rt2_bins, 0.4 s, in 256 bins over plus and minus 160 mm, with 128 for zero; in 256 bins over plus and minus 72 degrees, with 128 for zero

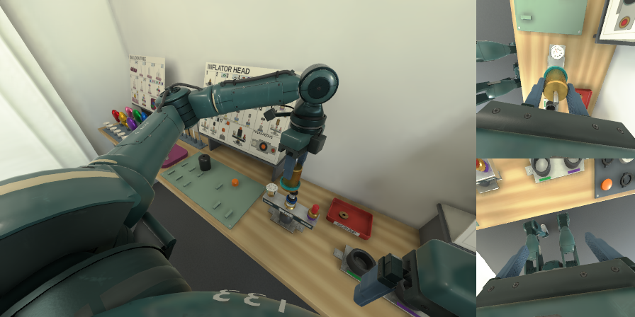R 244 -99 215, 0 0 -100, 0 -100 0, 110. L 437 131 206, 0 0 -100, 98 -17 0, 41. Base. Camera 98 53 480, 63 49 -60, 61 -79 0

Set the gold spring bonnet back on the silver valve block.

0 128 128 128 128 128 128 0 128 116 115 128 128 153 189 128 128 128
